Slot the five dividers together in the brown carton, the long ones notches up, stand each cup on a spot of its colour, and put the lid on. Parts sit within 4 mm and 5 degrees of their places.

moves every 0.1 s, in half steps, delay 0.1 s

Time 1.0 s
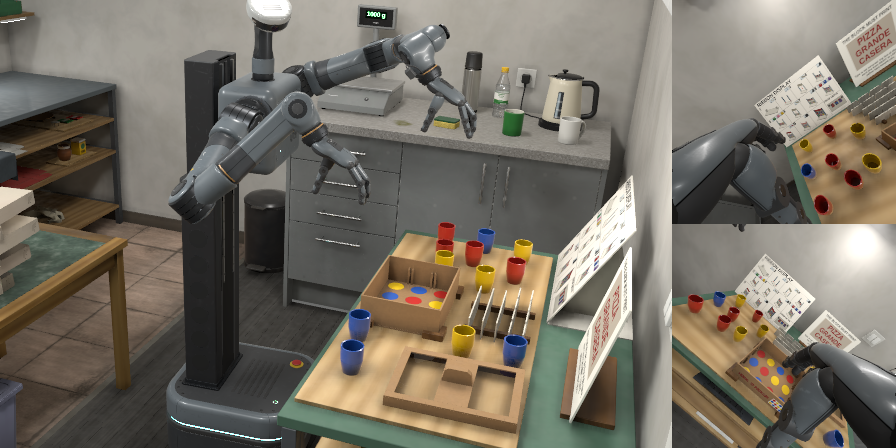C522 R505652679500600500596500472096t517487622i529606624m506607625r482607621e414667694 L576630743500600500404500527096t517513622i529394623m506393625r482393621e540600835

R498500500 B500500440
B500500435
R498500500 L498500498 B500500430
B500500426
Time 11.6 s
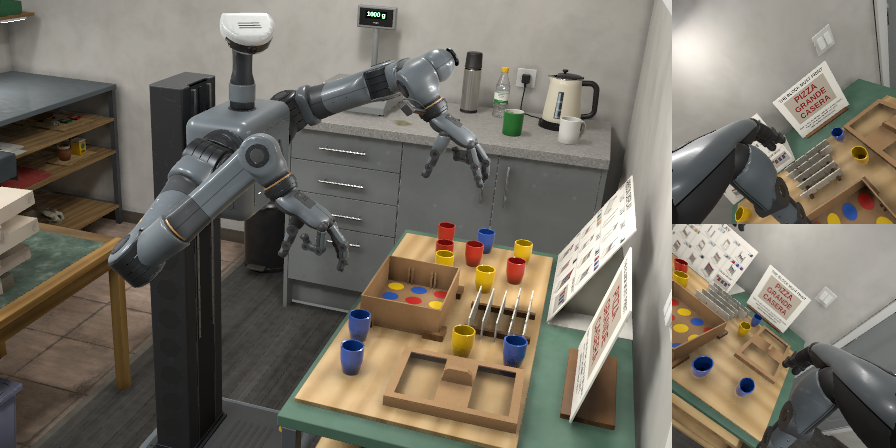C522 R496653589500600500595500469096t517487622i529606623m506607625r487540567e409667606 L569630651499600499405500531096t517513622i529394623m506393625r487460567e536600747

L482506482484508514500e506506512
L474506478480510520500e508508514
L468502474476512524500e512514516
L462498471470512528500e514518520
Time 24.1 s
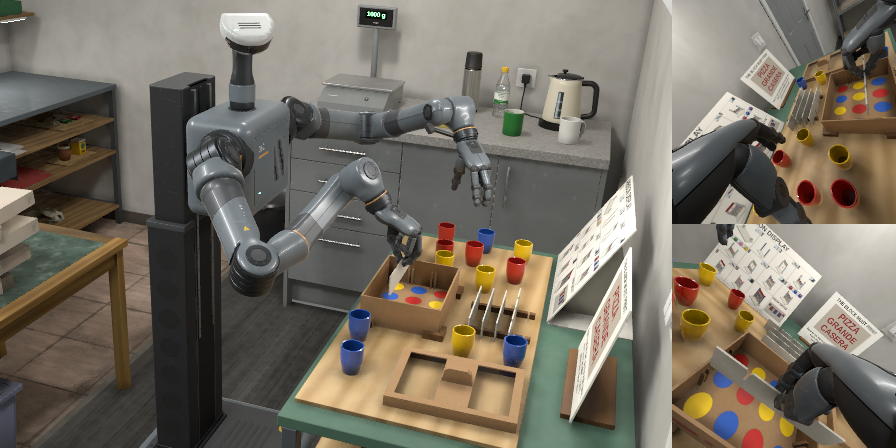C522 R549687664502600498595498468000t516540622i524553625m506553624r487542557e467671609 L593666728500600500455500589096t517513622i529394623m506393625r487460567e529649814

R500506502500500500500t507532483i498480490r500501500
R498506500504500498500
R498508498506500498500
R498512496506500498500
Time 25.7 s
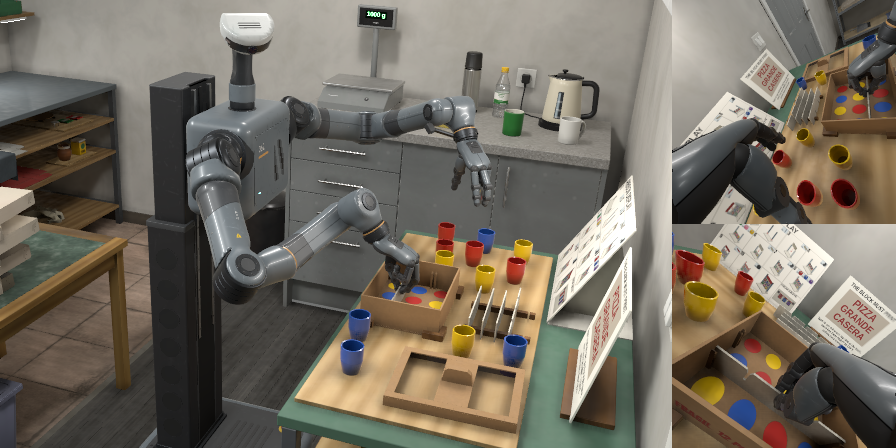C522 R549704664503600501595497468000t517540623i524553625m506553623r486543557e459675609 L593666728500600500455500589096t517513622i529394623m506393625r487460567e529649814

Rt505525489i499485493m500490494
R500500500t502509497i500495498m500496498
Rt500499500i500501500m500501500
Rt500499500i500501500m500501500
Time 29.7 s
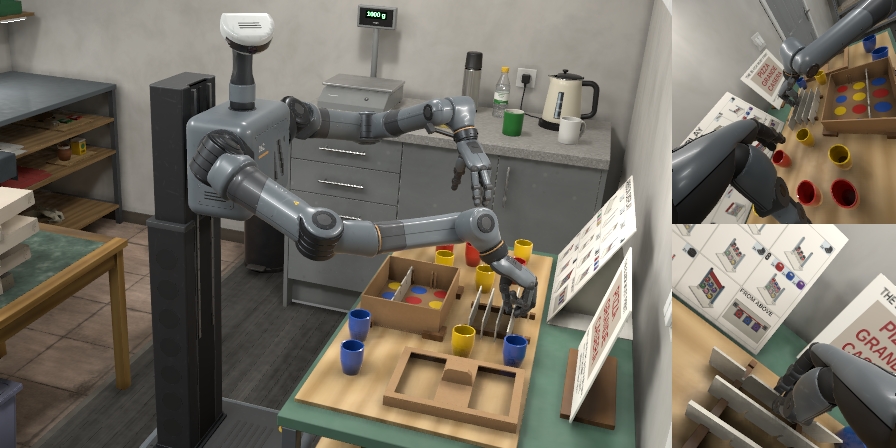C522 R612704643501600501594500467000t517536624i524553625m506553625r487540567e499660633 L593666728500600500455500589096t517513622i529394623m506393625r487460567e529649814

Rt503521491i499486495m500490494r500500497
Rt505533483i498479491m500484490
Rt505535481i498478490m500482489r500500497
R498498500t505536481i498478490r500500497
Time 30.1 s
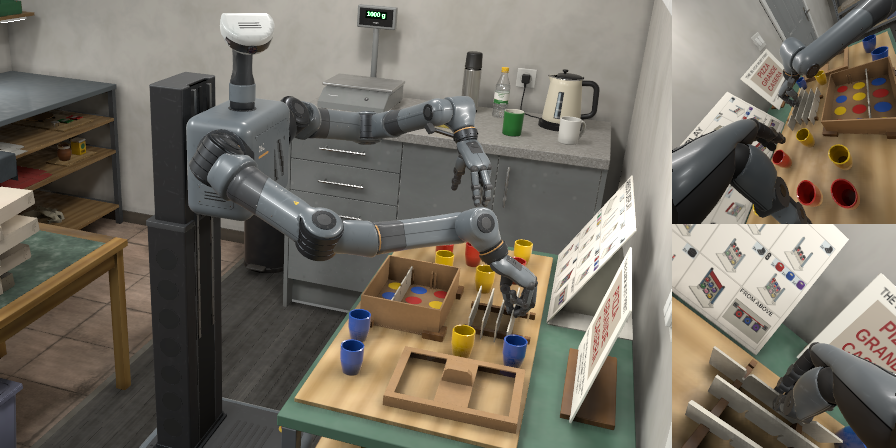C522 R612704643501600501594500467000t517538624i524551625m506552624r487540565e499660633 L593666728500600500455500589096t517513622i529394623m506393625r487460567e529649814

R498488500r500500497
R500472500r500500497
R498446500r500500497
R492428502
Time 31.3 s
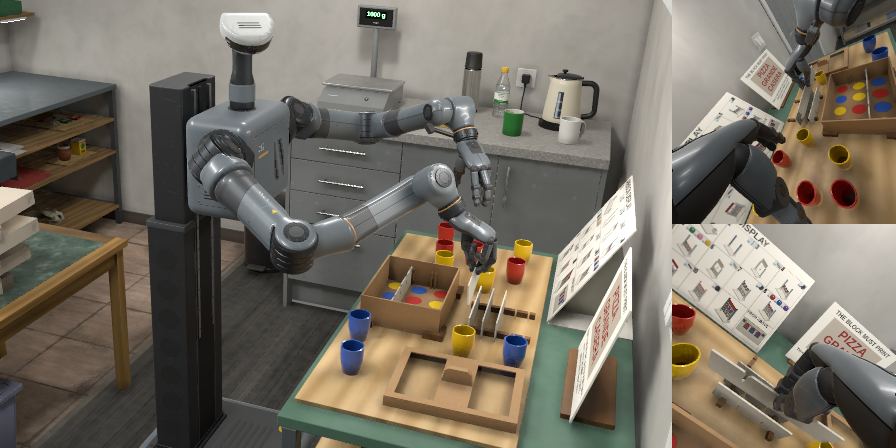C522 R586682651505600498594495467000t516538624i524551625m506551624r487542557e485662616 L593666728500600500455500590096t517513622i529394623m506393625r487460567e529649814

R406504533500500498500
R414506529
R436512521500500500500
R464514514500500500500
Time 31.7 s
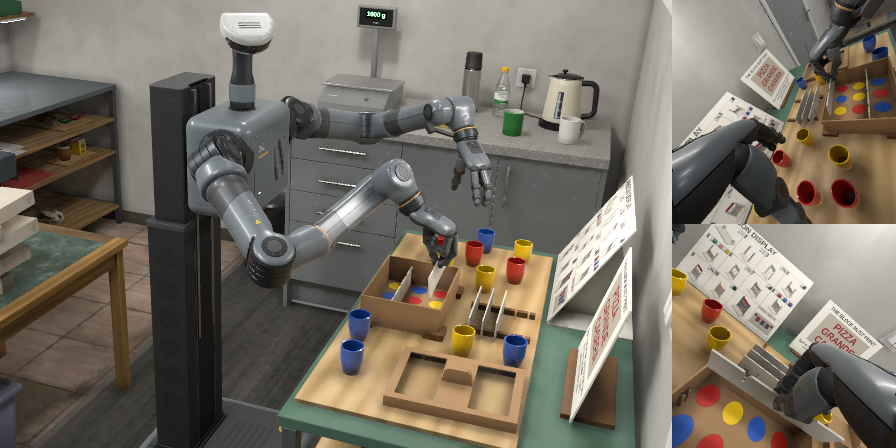C522 R565683658508600497594492467000t516538624i524551625m506551624r487542557e473668611 L593666728500600500455500590096t517513622i529394623m506393625r487460567e529649814

R484512506
hold
hold
hold
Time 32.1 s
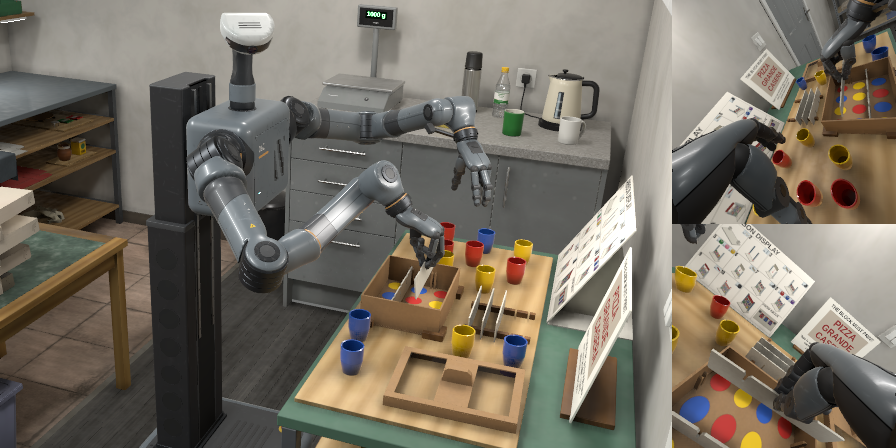C522 R562685660508600497594492467000t516538624i524551625m506551624r487542557e471669610 L593666728500600500455500589096t517513622i529394623m506393625r487460567e529649814

R502500498504502506500e506492498
R504502498508502510500t507536480r500501499
R506502498510502512500
R506500498508502512500
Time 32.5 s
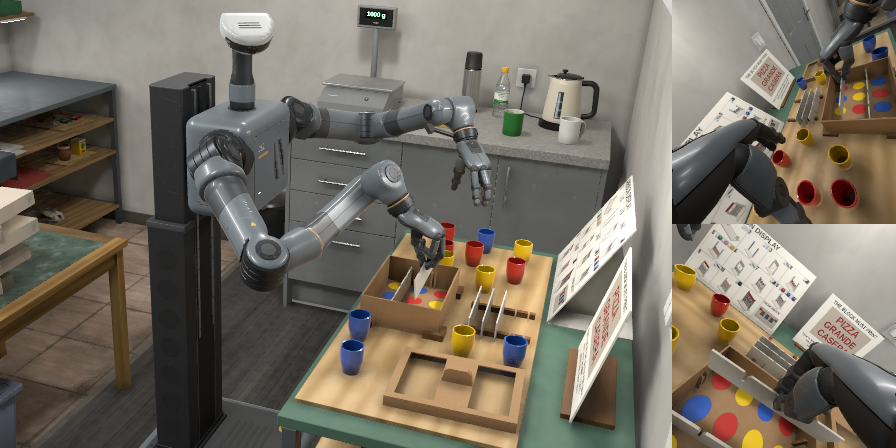C522 R562685659503600501594498466000t516538624i524551625m506551624r486542557e473668611 L593666728500600500455500589096t517513622i529394623m506393625r487460567e529649814

R504500496502502510500
R500504498498500506500
R500508502496500502500
R500510504494500500500
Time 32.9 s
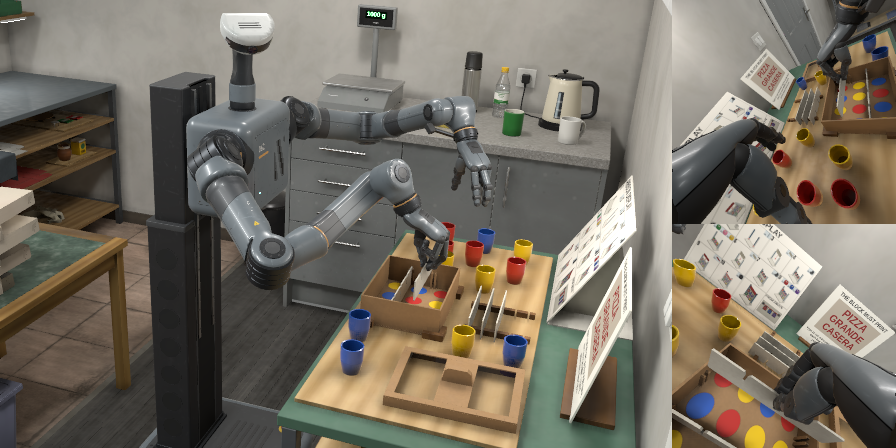C522 R562686659497600502594504465000t517538623i524551625m506551624r486543556e475667612 L593666728500600500455500589096t517513622i529394623m506393625r487460567e529649814

R502508506
R502506504500500500500
R500506500506500500500
R498508496508500498500
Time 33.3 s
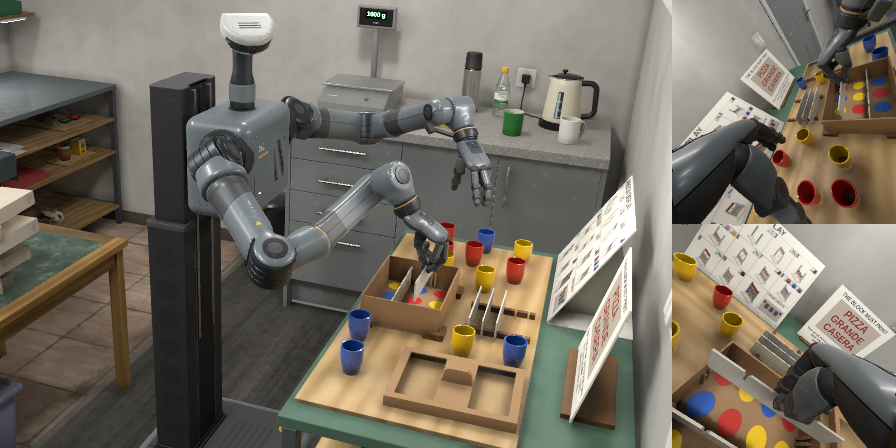C522 R563688660497600501593504465000t517538623i524551625m506551624r486543556e475668612 L593666729500600500455500589096t517513622i529394623m506393625r487460567e529649814

R498514496
R498520496504500498500
R498526498
R498532500
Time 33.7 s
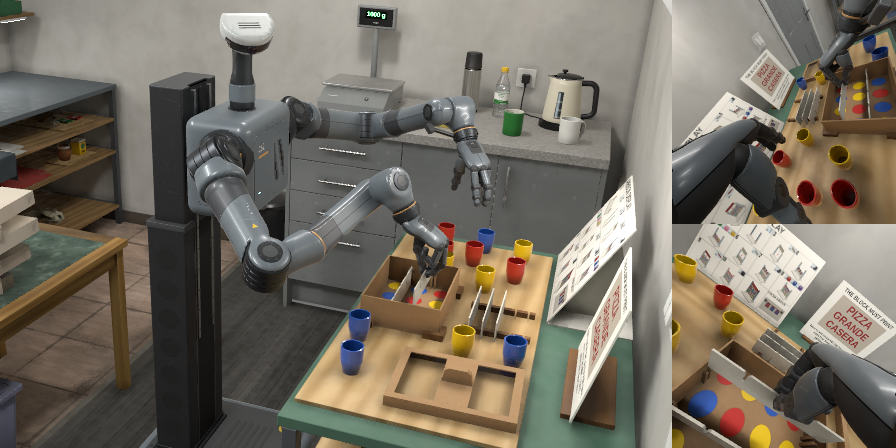C522 R563691659498600505594504465000t517538623i524551625m506551624r486543556e471670611 L593666728500600500455500589096t517513622i529394623m506393625r487460567e529649814

R500538500
R500540500
R500538500
R500532500
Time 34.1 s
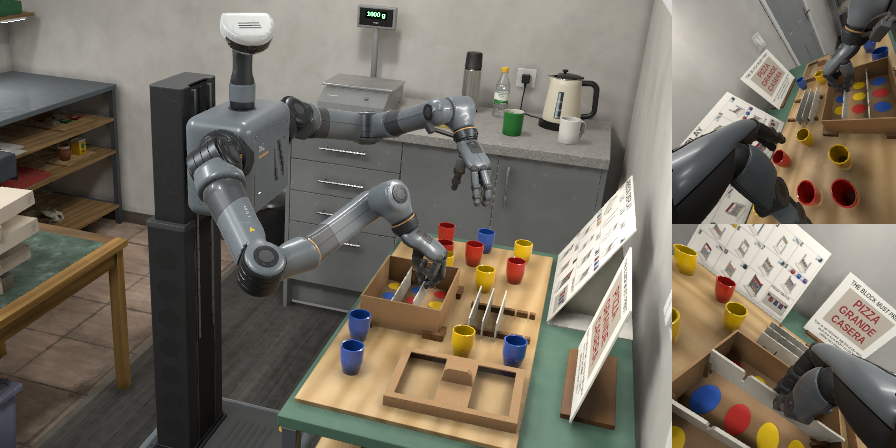C522 R562699659498600505594504465000t517538623i524551625m506551624r486543556e469673612 L593666728500600500455500589096t517513622i529394623m506393625r487460567e529649814

R498524500
R498516500
R500508500
hold
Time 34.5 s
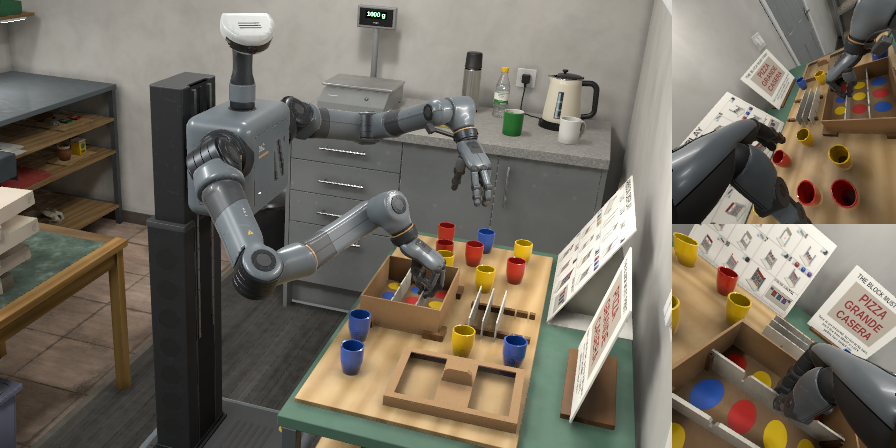C522 R562703659498600505594504465000t517538623i524550625m506551624r486543556e468674612 L593666728500600500455500589096t517513622i529394623m506393625r487460567e529649814

hold
hold
R500502500t503520493i499489496m500491496
Rt500501500i500501500m500499500
R500500500t500499500m500501500
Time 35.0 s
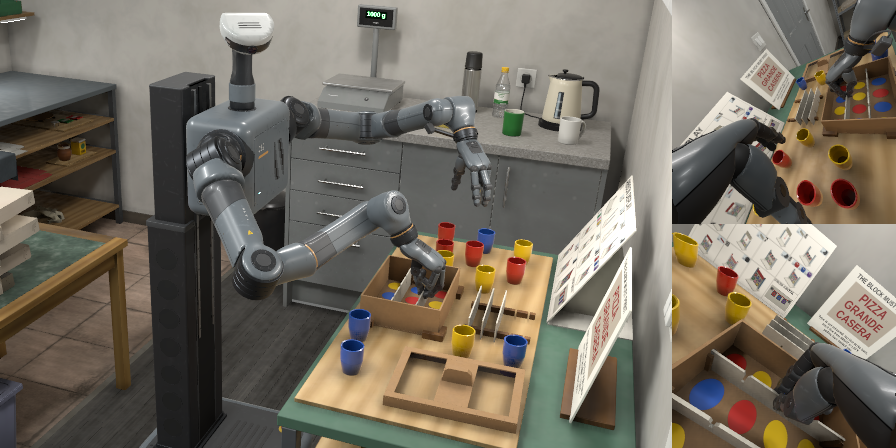C522 R562703659498600505594504465000t517538624i524551625m506551625r486543556e468674612 L593666728500600500455500589096t517513622i529394623m506393625r487460567e529649814

Rt500499499i500502500m500502499
Rt500499499i500505501m500502499
R498498500t500499499m500503500
R498488500t500493500i501511499m500508501r500499504
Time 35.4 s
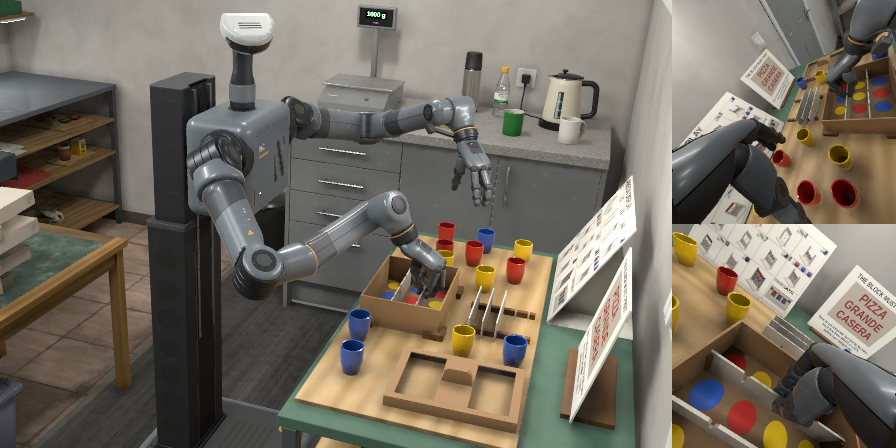C522 R563703659498600505594504465001t516535623i524552625m506554624r486543556e468674612 L593666728500600500455500589096t517513622i529394623m506393625r487460567e529649814

R500474498t501488500i502521498m500513501r500497506
R510454496t500491500i502517497m500511500r500498507e518478494
R526442492498500500500t500497500i501509499r500499506
R554450483498498498500i500500501r500500505
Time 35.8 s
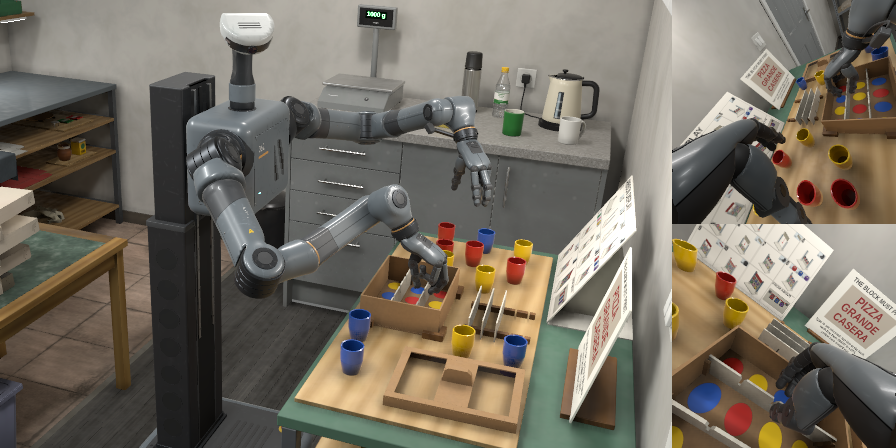C522 R563698659498600505594504465024t517525623i525568624m506565625r487540562e470672612 L593666728500600500455500589096t517513622i529394623m506393625r487460567e529649814

R580468475498498498500
R592486469i500498501
R596496469496498498500
R596500469
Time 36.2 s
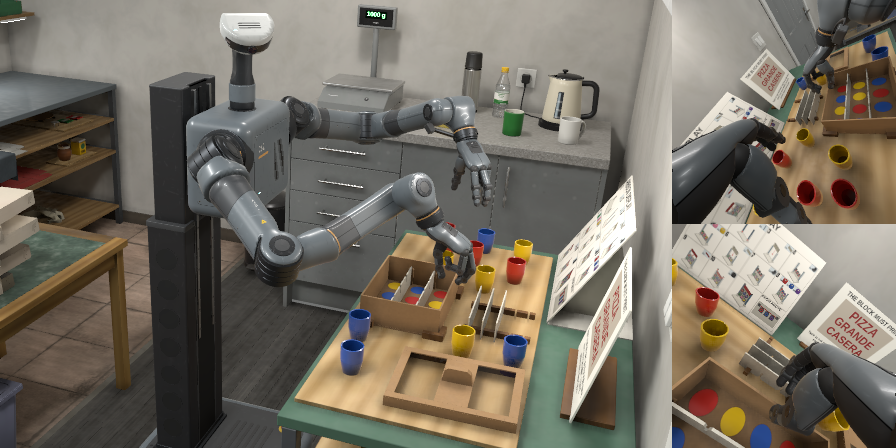C522 R581690653498600504594503466024t517526623i525568625m506567624r487540566e483665617 L593666728500600500455500589096t517513622i529394623m506393625r487460567e529649814

R594502469
R586512471496500496500e548474535
R574522477
R546530485
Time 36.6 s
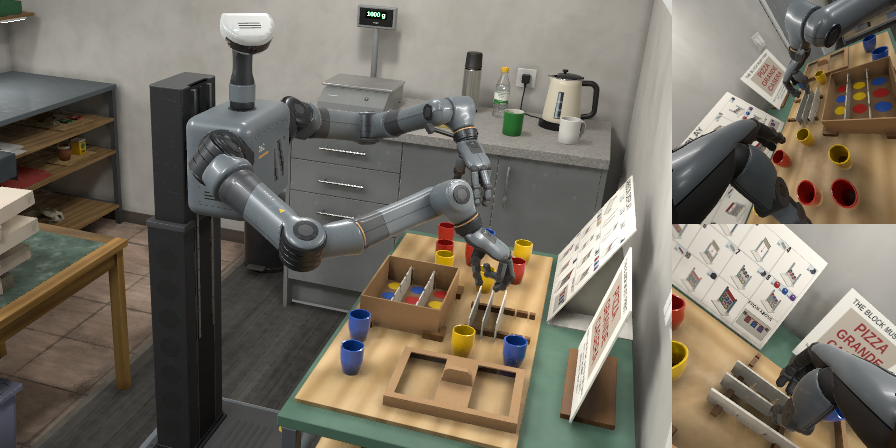C522 R600692646499600501594501466024t517526623i525567625m506567624r487540566e494660625 L593666728500600500455500589096t517513622i529394623m506393625r487460567e529649814

R518530494
R502520498
hold
hold
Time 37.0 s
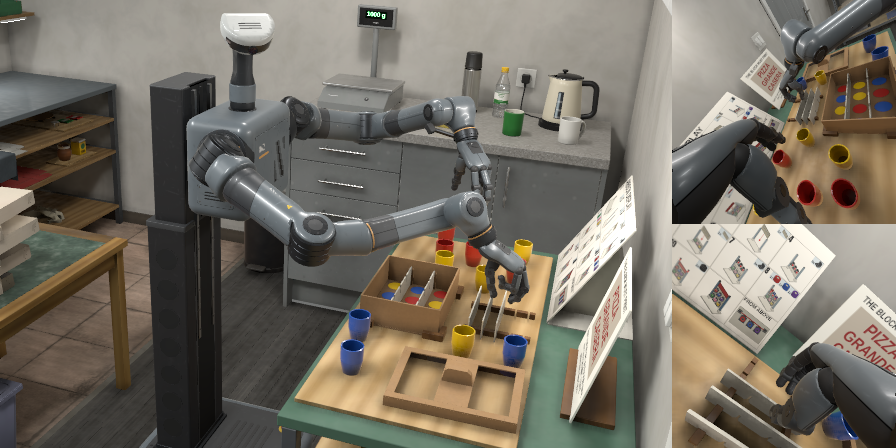C522 R604697645500600501594501466024t517526623i525567625m506567624r487540566e495660626 L593666728500600500455500589096t517513622i529394623m506393625r487460567e529649814

hold
R500510500498498500500t500502500i500496500m500498500
R500520500t500505500i499494500m500495500
R500530502i499494500
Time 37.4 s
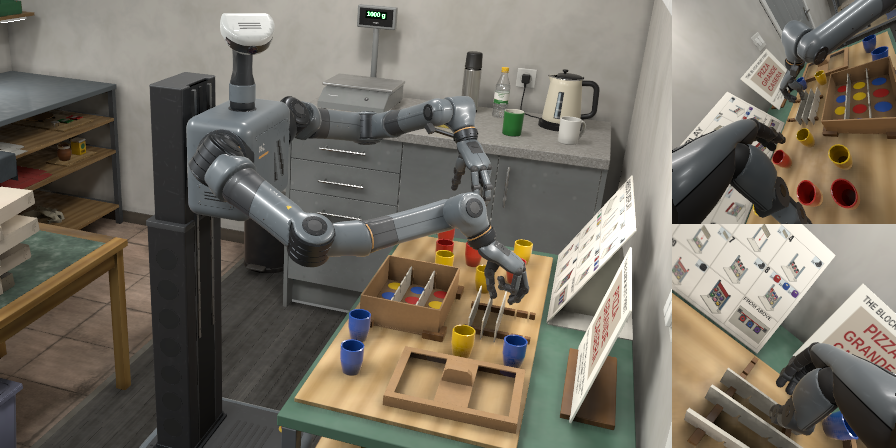C522 R604698645500600500594500467022t517527623i525566625m506566624r487540566e494661627 L593666728500600500455500589096t517513622i529394623m506393625r487460567e529649814

R500530502t500504500i499494500m500495500
R500524500t500504500i499494500m500495500
R500516500t500504500i499494499m500495500
R498508500t500504500i499493499m500495500
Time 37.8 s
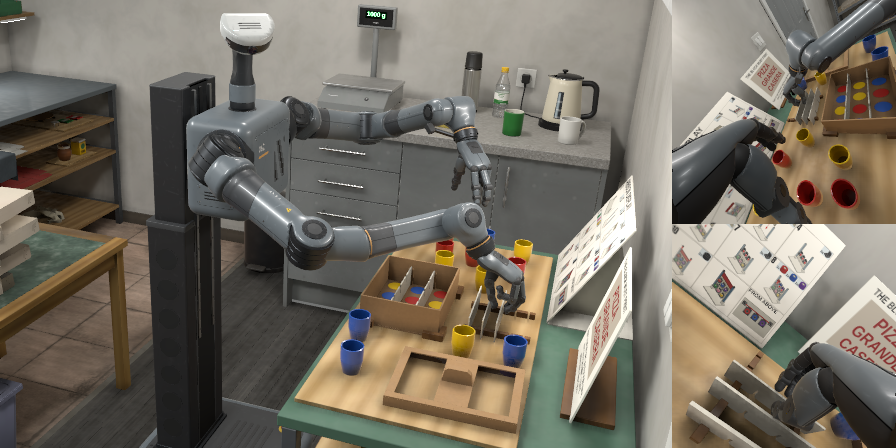C522 R605704645500600500594500467010t517532624i524558625m506560625r487540566e494663628 L593666728500600500455500589096t517513622i529394623m506393625r487460567e529649814

Rt500504500i499494500m500495500
Rt500504500m500495500
Rt500504500i500501500m500495500
Rt500501500i500498499m500499500
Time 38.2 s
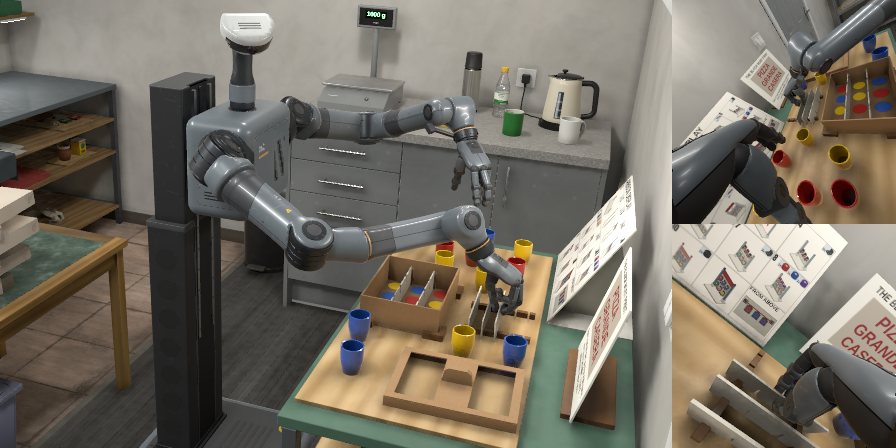C522 R604704645500600500594500467001t517536624i524554626m506554625r487540566e494663628 L593666728500600500455500589096t517513622i529394623m506393625r487460567e529649814

Rt502513495i499490496m500494496r500500499
Rt503526488i499482493m500488492r500500497
Rt505535481i498478490m500484489
Rt505533482m500485491r500500497
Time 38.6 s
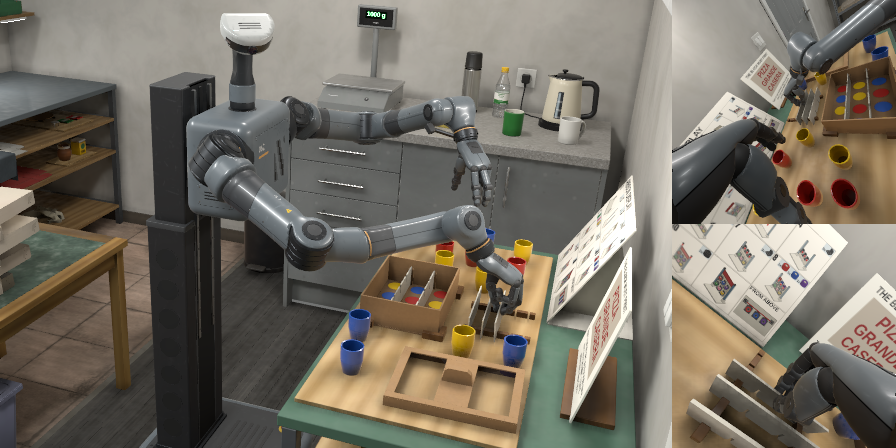C522 R604704645500600500594500467000t517539623i524552625m506553624r487540565e494664628 L593666728500600500455500589096t517513622i529394623m506393625r487460567e529649814

R498496500t505533482m500485491r500500497
R498486500
R498470500i498478490r500500497
R496442500
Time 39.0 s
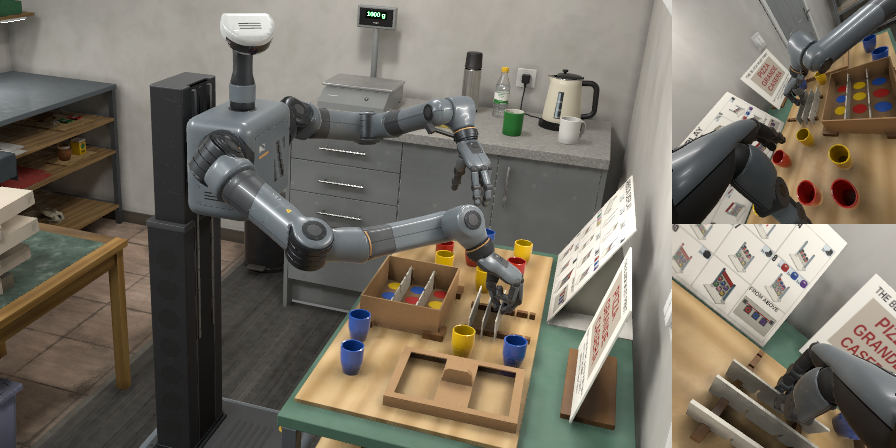C522 R604703645500600500594500467000t516539623i524552625m506553624r487541561e494663627 L593666728500600500455500589096t517513622i529394623m506393625r487460567e529649814

R494424502500496500500t506532483r500500497
R486428502500486498500e494472474
R476442502500476498500
R466460500500468500500i498478489r500501498
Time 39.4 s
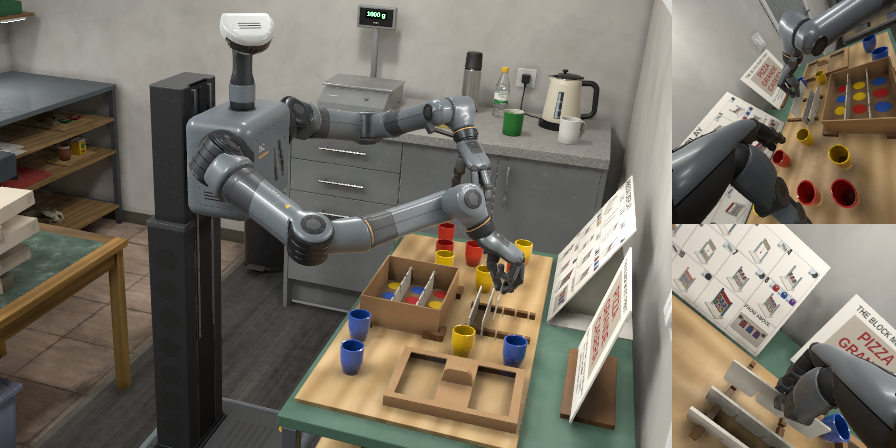C522 R603690645501600500596499471000t517539623i524552625m506553624r487541559e494659624 L593666729500600500455500589096t517513622i529394623m506393625r487460567e529649814

R460472501500464500500
R458482501500462498500
R456488501500462498500r500502499
R452494501500462500500
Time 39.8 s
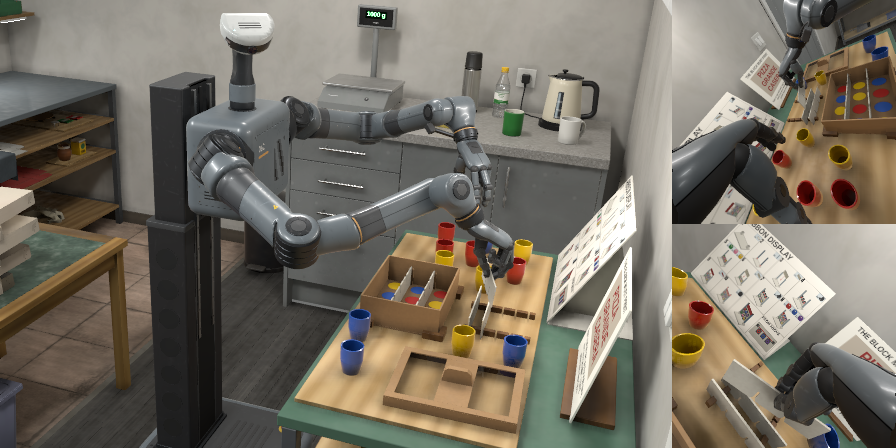C522 R595683646502600500600498497000t517539623i524552625m506553624r487541557e487658616 L593666728500600500455500590096t517513622i529394623m506393625r487460567e529649814

R452498501502462500500
R452500501502462500500
R454500501502462498500
R452502501500464498500
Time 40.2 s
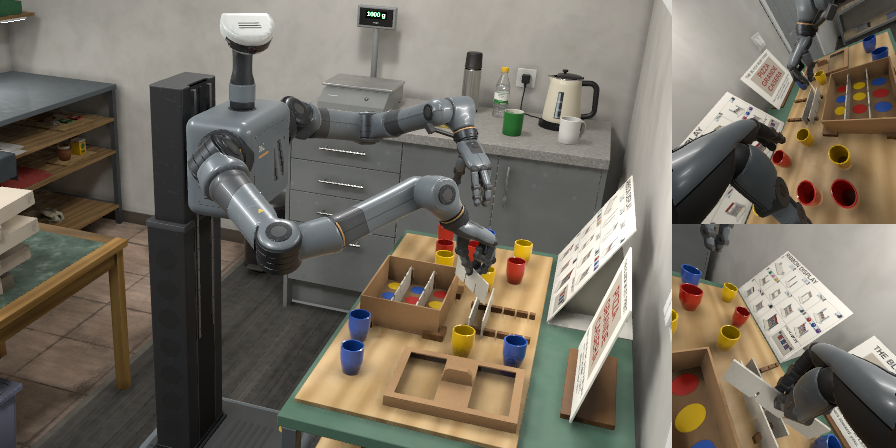C522 R583682646504600501596496529000t517539623i524552625m506553624r486543556e476658608 L593666728500600500455500590096t517513622i529394623m506393625r487460567e529649814

R452500501500464500500
R454500501502462500500
R454500503502462500500
R452500501502462500500
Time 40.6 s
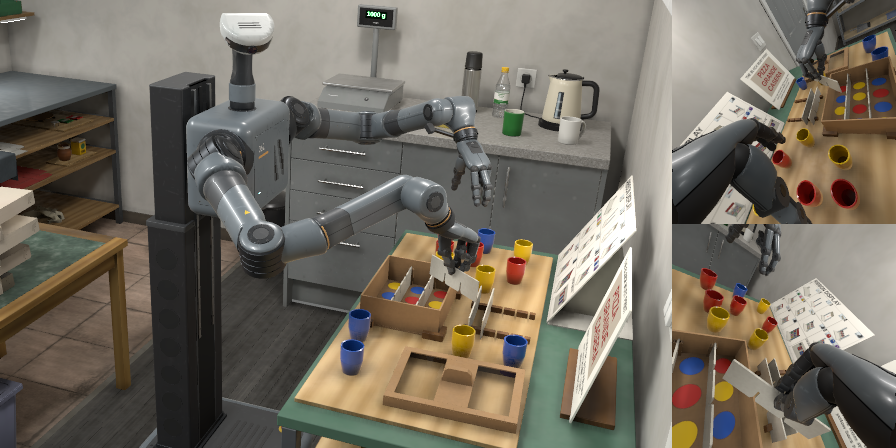C522 R573682647505600502584495554000t517539623i524552625m506553624r486543556e469658604 L593666728500600500455500589096t517513622i529394623m506393625r487460567e529649814

R452498501502462500500
R454500501502462500500
R454500501500464500500
R454500501502464500500
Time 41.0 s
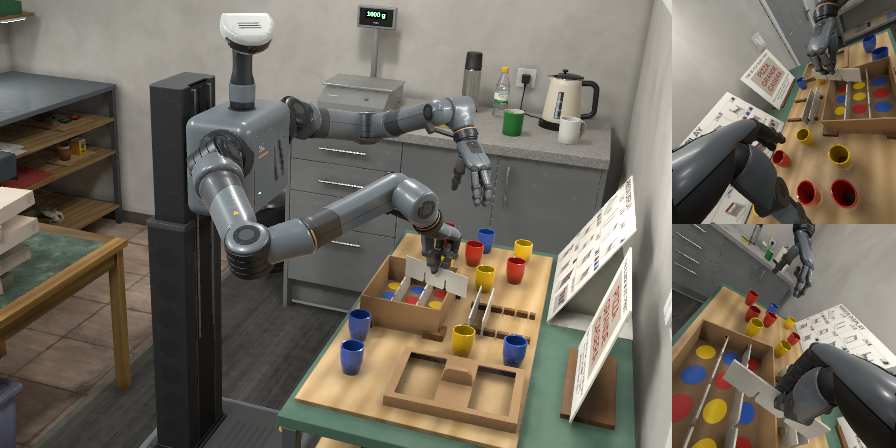C522 R563682648505600504565493576000t517539623i524552625m506553624r486543556e464657601 L593666728500600500455500589096t517513622i529394623m506393625r487460567e529649814

R454502501502462500500
R456504499502464500500
R460506499502466502500
R470510502502474502500
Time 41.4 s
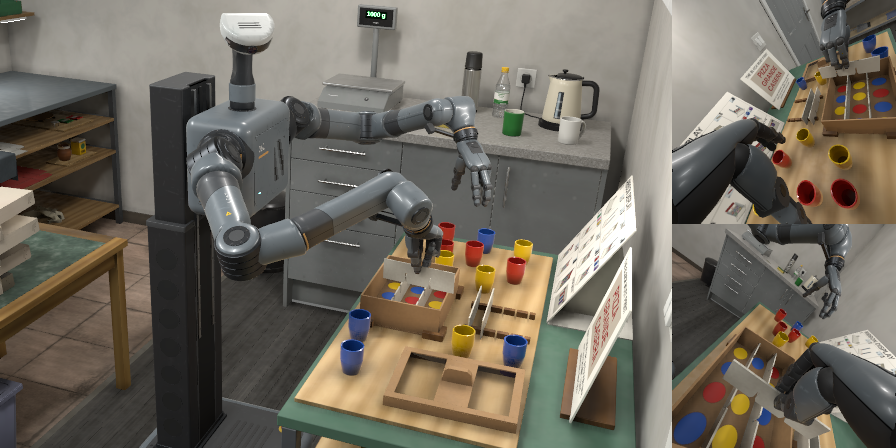C522 R554682648505600506545492589000t517539623i524552625m506553624r486543556e461658600 L593666728500600500455500589096t517513622i529394623m506393625r487460567e529649814

R484510502500484500500
R494506502500492500500
R498502500
hold
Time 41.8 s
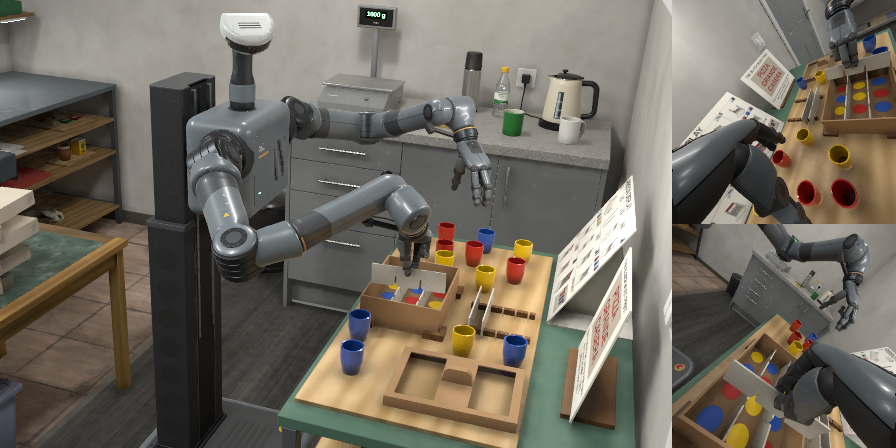C522 R550684648503600508532492594000t517539623i524552625m506553624r486543556e460658600 L593666728500600500455500589096t517513622i529394623m506393625r487460567e529649814

hold
R500506500504498502500
R502510500508498500500
R500512502504500498500
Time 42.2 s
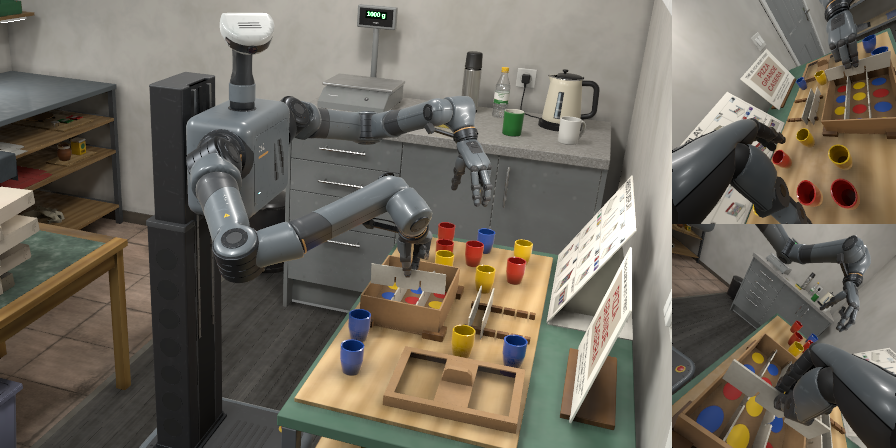C522 R550685648503599511531489594000t517539623i524552625m506553624r486543556e460659601 L593666728500600500455500589096t517513622i529394623m506393625r487460567e529649814

R496512502500500494500
R494508502
R494504500500500500500
R498506500502500506500
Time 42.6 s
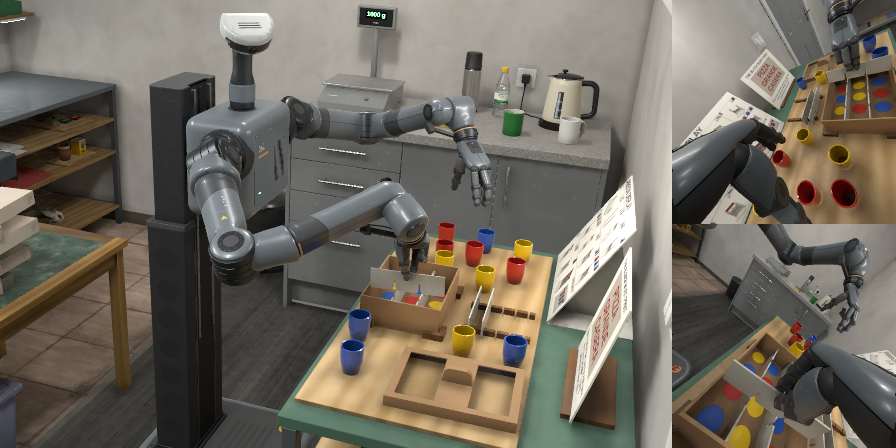C522 R549687649505599511531488594000t517539623i524552625m506553624r486543556e458660600 L593666728500600500455500589096t517513622i529394623m506393625r487460567e529649814

R504510500504500510500
R506514500502500508500
R504518498500500504500
R502524498500500502500
